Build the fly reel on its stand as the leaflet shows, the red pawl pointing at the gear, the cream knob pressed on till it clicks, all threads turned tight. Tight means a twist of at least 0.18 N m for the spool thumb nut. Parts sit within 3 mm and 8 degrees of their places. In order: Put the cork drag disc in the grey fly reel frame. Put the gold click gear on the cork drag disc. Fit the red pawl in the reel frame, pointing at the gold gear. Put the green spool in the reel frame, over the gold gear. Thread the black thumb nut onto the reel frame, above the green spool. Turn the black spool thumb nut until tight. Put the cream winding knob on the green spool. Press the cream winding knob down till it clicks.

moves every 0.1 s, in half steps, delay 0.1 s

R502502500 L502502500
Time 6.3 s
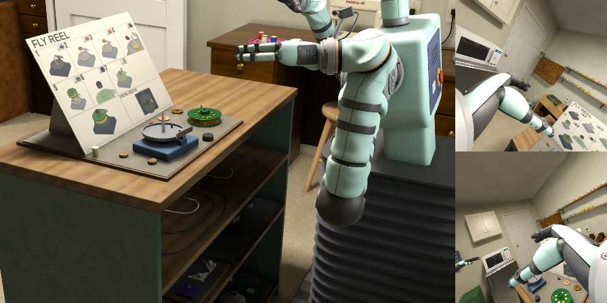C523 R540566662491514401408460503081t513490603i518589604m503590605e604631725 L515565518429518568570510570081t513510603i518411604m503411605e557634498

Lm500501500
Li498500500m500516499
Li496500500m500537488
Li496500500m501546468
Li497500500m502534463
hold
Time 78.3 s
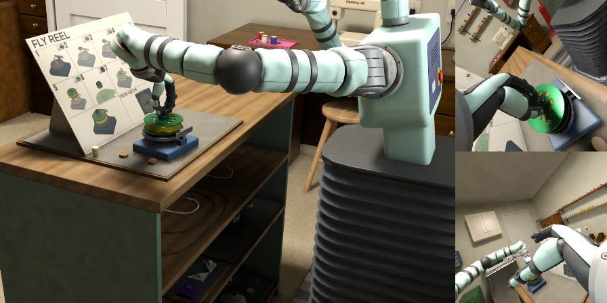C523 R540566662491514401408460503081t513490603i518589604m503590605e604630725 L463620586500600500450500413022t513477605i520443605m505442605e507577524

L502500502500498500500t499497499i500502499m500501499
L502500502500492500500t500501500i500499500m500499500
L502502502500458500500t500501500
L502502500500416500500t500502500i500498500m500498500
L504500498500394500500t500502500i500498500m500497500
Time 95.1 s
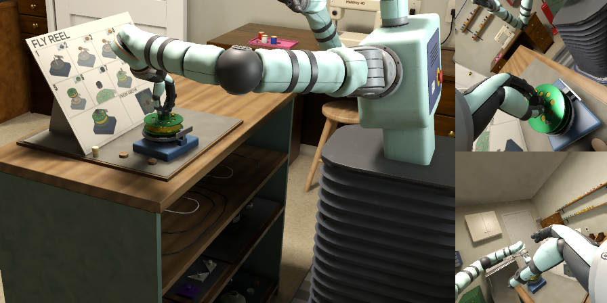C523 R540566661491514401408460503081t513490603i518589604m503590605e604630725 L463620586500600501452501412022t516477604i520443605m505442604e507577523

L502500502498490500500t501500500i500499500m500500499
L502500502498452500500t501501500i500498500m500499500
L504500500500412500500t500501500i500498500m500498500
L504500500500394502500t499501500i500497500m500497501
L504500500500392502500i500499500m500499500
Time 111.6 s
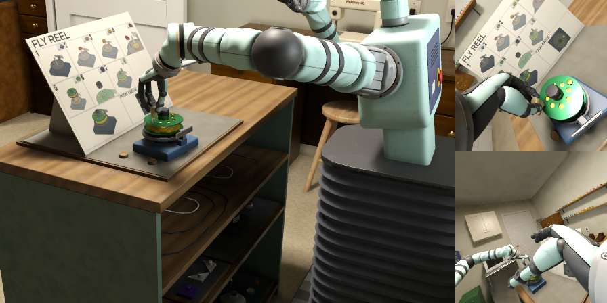C523 R540566662491514401408460503081t513490603i518589604m503590605e604630725 L459616578501600502582500443009t513472605i521450606m506450605e523564506

L502512500
L502512500
L502512500
L502510500t501489496i498507497
hold
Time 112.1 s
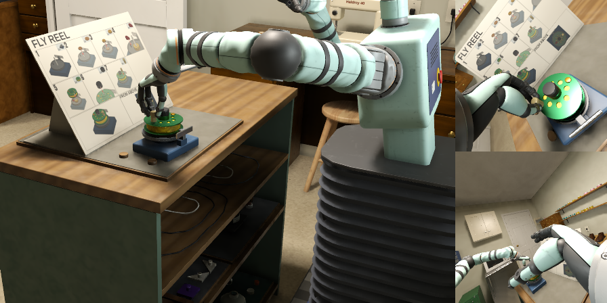C523 R540566662491514401408460503081t513490603i518589604m503590605e604630725 L459619578502600502582500443009t513472605i521450606m506450605e523565507

hold
hold
Lt501492498i499505499m500503499
Lt500497500i500502500m500501500
Lt500501500i500499500m500499500
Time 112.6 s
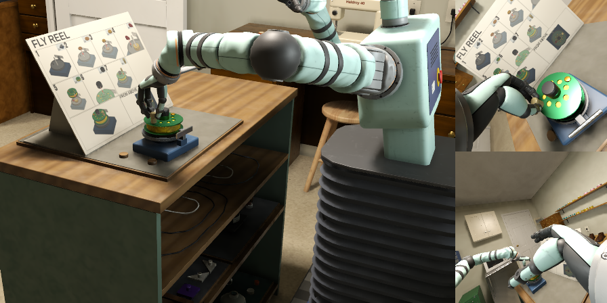C523 R540566662491514401408460503081t513490603i518589604m503590605e604630725 L459620578502600502582500443009t513472604i520450606m506450605e523565507

Lt500501500m500499500
Lt500501500i500498500m500498500
Lt500502500i500498500m500497500
Lt500505500i500493500m500494500
hold
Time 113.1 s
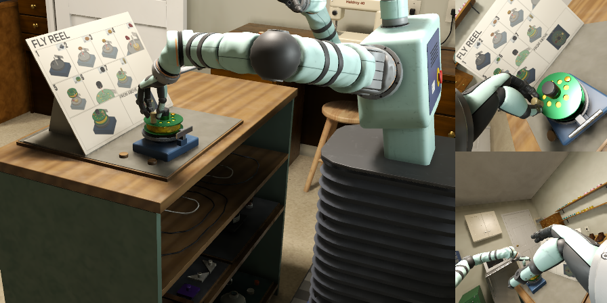C523 R540566662491514401408460503081t513490603i518589604m503590605e604630725 L458620578502600502582500443014t513474605i521448606m506447605e523565507

Li499496500m500497500
hold
hold
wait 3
L504498500
L504488500502500500500
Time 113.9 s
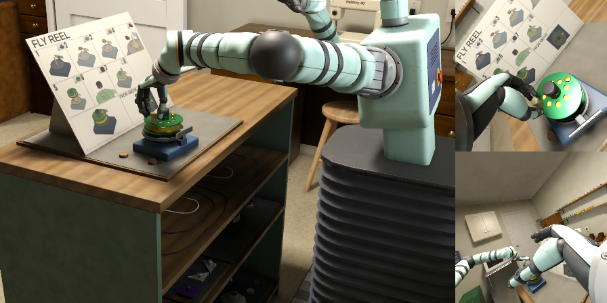C523 R540566662491514401408460503081t513490603i518589604m503590605e604630725 L459620578502600502582500443024t513478605i520442606m506442605e523565507

L502478500504500502500
L502478496510500510500
L506482496516498518500
L508486496520498520500
L506486496520500520500
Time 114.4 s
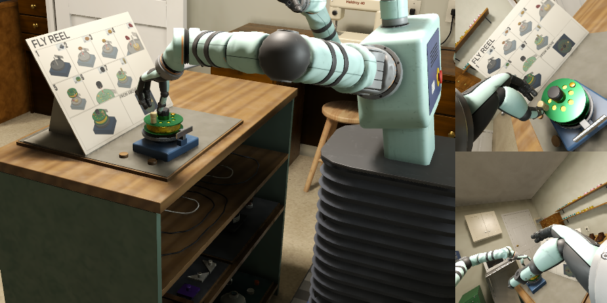C523 R540566662491514401408460503081t513490603i518589604m503590605e604630725 L459614578493599511582512444024t513478605i520442606m506442605e526565504

L504486494520500522500
L506486496520500520500
L506494498512500512500
hold
hold
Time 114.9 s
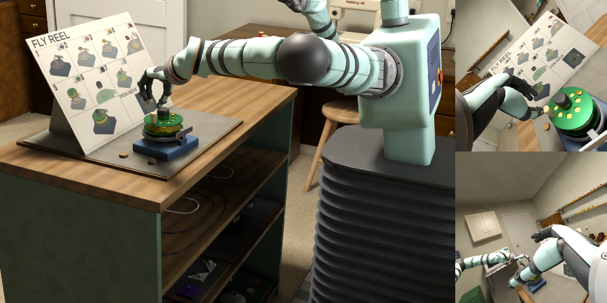C523 R540566662491514401408460503081t513490603i518589604m503590605e604630725 L459611577478594526579533448024t513478605i520442606m506442605e534564498

hold
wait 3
L504502502
hold
hold
hold
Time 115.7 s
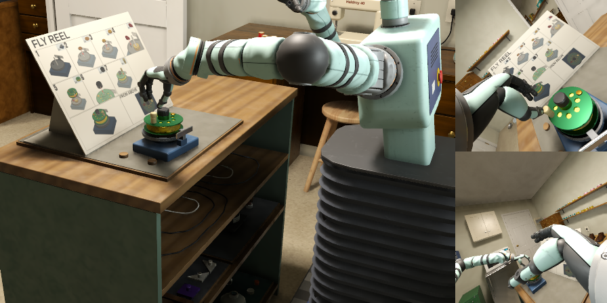C523 R540566662491514401408460503081t513490603i518589604m503590605e604630725 L459611578478594526579533448024t513478605i520442606m506442605e533564498

Lt504499500i501497500m500499500
Lt524488497i501485500m500490502
Lt539471487i502458492m500465502
Lt538457473i502450483m499442489
Lt516451464i501458478m498446480
Lt494458468m498466480
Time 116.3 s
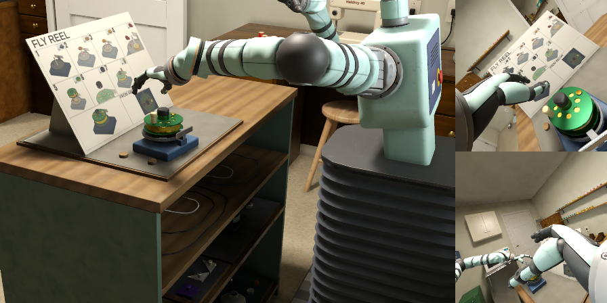C523 R540566662491514401408460503081t513490603i518589604m503590605e604630725 L459611578478594526579533448037t557446587i522396596m505395603e533564498

Lt488475481i500491491
Lt494492494i499500500m499496497
Lt497505505i494518515m499518512
Lt495517511i491546524m499558516
Lt487529510i494566518m501583488
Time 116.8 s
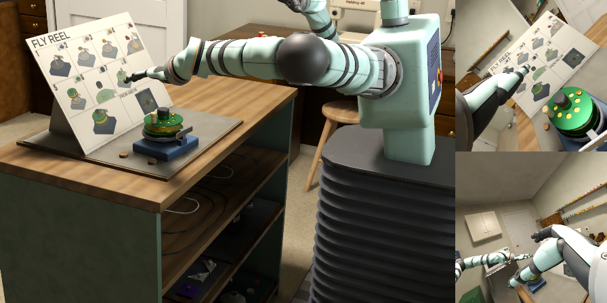C523 R540566662491514401408460503081t513490603i518589604m503590605e604630725 L459611578478594526579533448016t548417566i518392594m503385597e533564498

Lt477536502i498558506m502566464
Lt476534496m502531463
Lt483520496i501513497m501507482
Lt492510497i500504499m500502494
Lt496503498i500505499m500500496
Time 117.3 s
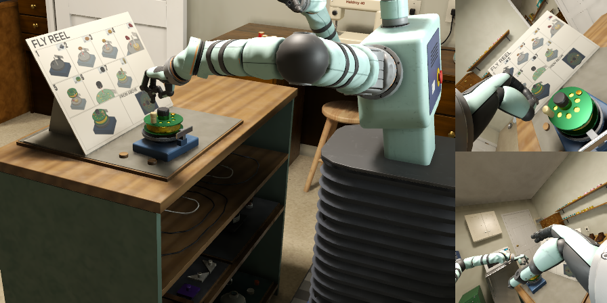C523 R540566662491514401408460503081t513490603i518589604m503590605e604630725 L459611578478594526579533448000t521459570i514457605m505463566e533564498

L502508500t498501499
L502522500t499501499i500501500
L502528500t499501499
L504524502i500501500
L504518502i500501500
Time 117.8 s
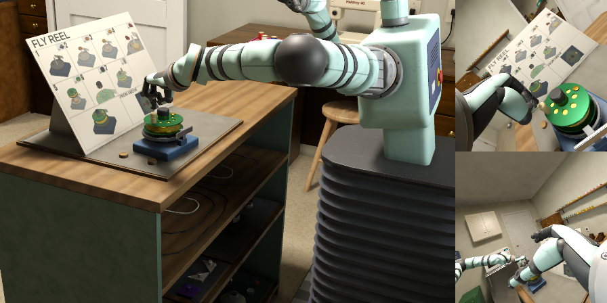C523 R540566662491514401408460503081t513490603i518589604m503590605e604630725 L459615578478594526579533448000t518462568i514459605m505463563e533565499

L502514500
L502514500t500501500
L504516500
L502520500
L500524500
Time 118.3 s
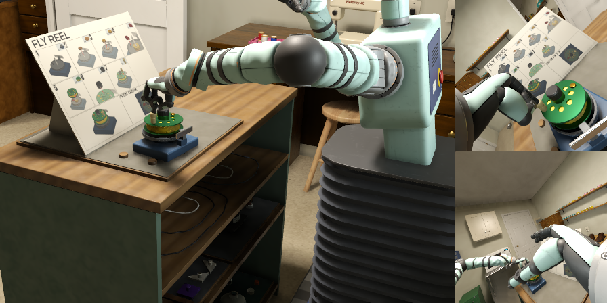C523 R540566662491514401408460503081t513490603i518589604m503590605e604630725 L459617578477594526578534448000t518463568i514458605m505463563e532565499

L500526500500500498500i500501500
hold
hold
Li500503499
Li501503499
L498516502i501504499
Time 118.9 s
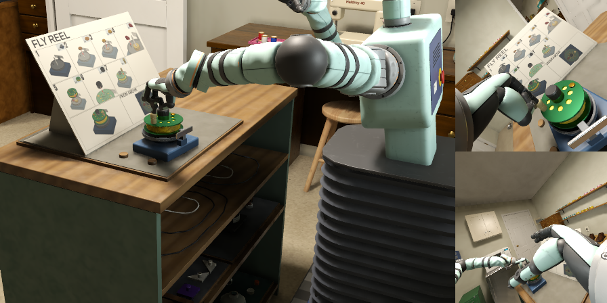C523 R541566662491514401408460503081t513490603i518589604m503590605e604631725 L460618578477593527578534448000t518463568i514458605m505463563e532566499

L498500500
L500476500498500502500i501504499
L504448498498500512500i500503499
L512434486496500522500i499500500
L518434468494500528500i499499500
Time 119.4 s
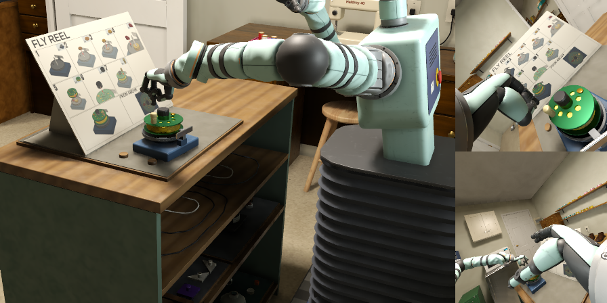C523 R539566662491514401408461503081t513490603i518589604m503590605e604631725 L459610577472593525576537447000t518463568i515462604m505463563e534565498

L518446454494500532500
L516466446494500534500
L516480436494500534500e566502474
L518484424494502532500i500499501e576518470
L522484416494502532500i499497501e582530470
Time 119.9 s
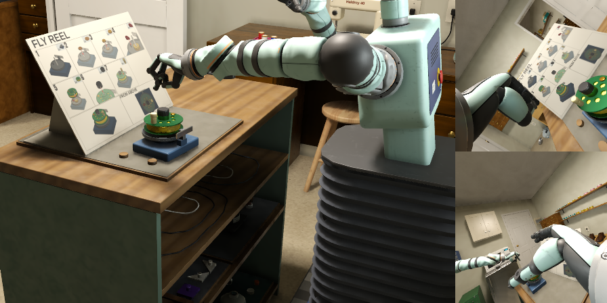C523 R540566662491514401408460503081t513490603i518589604m503590605e604630725 L462598562445581520562556445000t518464568i515462604m505463563e551562491

L524486414496500534500i500499501e584542474
L522488424496500530500i500499500e572548482
L516492440494500524500e552542490
L508496462496500516500
L504500484i500499500
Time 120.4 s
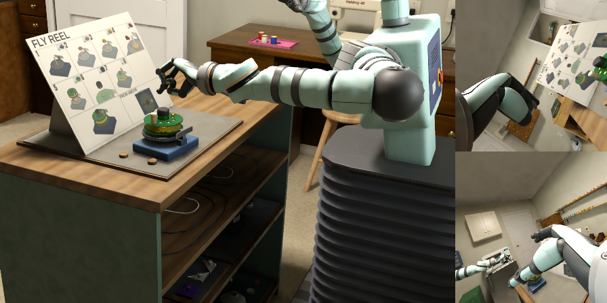C523 R540566662491514401408460503081t513490603i518589604m503590605e604630725 L466593542425564517545568442000t518463568i515462604m505463563e571574485

Li500499500
Li500499500
Li500499500
Lt500499502i499497501
Lt499500513i498484504m500500509
Lt497514531i499470505m499489528
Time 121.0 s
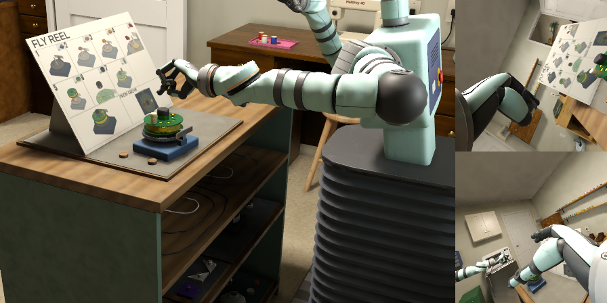C523 R540566662491514401408460503081t513490603i518589604m503590605e604630725 L466593541425563517544568442000t518464568i515463604m505463563e573576484

Lt495539534i500457501m498463539
Lt496543521i503465498m499452530
Lt498533505i502476496m500464513
Lt499516498i503489497m500479501
Lm500490500
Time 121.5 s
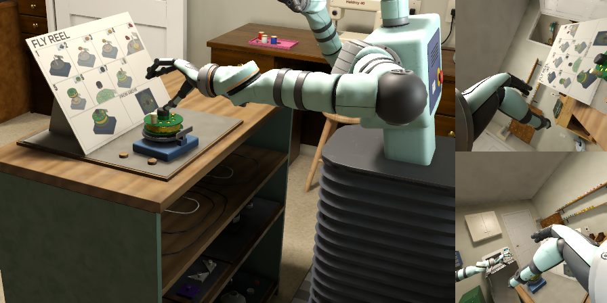C523 R540566662491514401408460503081t513490603i518589604m503590605e604630725 L466593541425564517544568442073t513504605i516417606m503420606e573576484

hold
hold
hold
hold
hold
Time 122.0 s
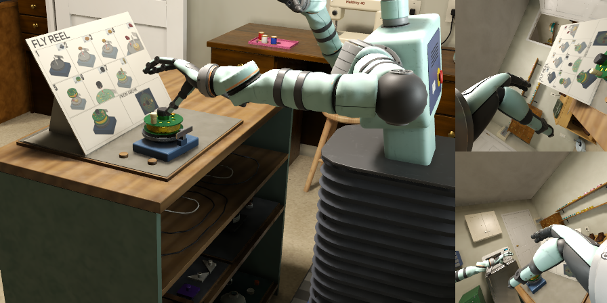C523 R540566662491514401408460503081t513490603i518589604m503590605e604630725 L466593541425564517544568442081t512510603i517411604m503410605e573576484

hold
hold
hold
hold
hold
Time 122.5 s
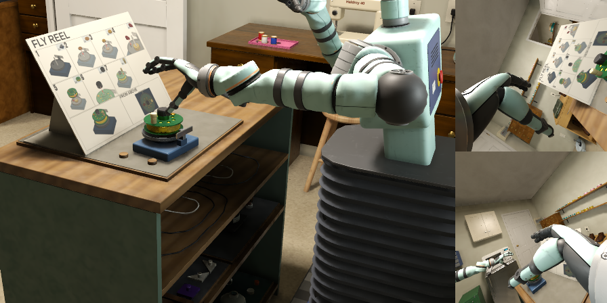C523 R540566662491514401408460503081t513490603i518589604m503590605e604630725 L466593541425564517544568442081t512510603i517411604m503410605e573576484

done
